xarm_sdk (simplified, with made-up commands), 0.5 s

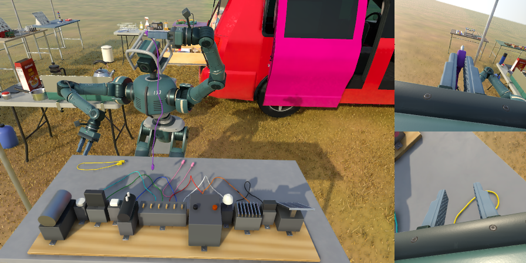R 499 -221 133, 61 -19 -77, -29 -96 0, 42. L 443 198 731, 25 -97 2, -97 -25 0, 12. Base. Camera 1337 607 894, -83 -20 -52, -25 97 2
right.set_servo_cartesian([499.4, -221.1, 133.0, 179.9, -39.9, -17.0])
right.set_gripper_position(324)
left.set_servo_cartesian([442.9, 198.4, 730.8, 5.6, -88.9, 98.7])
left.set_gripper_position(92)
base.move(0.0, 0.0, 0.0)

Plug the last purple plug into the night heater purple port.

right.set_servo_cartesian([499.4, -220.9, 132.9, 179.9, -39.9, -17.0])
left.set_servo_cartesian([442.9, 198.2, 730.4, 5.6, -89.0, 98.6])
left.set_gripper_position(0)
